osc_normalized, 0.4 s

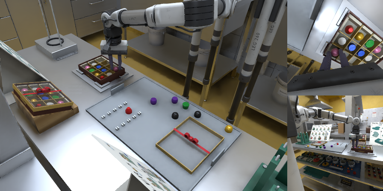R 626 -274 52, 0 0 -100, 66 -75 0, 25. Camera 1209 397 604, -59 -50 -63, -66 75 1

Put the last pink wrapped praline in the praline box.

[0.000, 0.000, 0.000, 0.000, 0.000, 0.000, 0.27]
